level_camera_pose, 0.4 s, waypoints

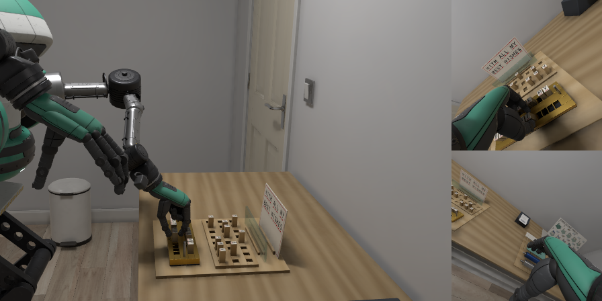R -206 240 682, 0 100 0, 99 0 11, 96, tips 15 -12 123, 21 106 124, 4 106 125, -13 107 122, -28 104 102. L -107 526 1145, 1 100 2, -98 2 -20, 7, tips 15 -31 124, 16 -61 125, 7 -45 63, -10 -43 56, -22 -42 50. Base. Camera 579, 1 26 97, 100 -4 0
R448560421500600500599500511096t500500500i500500500m500500500r500500500l500500500 L473632536501600502402502480007t500500500i500500500m500500500r500500500l500500500 B500500500

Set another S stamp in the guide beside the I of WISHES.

L476627539501600502402502480009t500501500i499497500m500502508r500503506l500502506
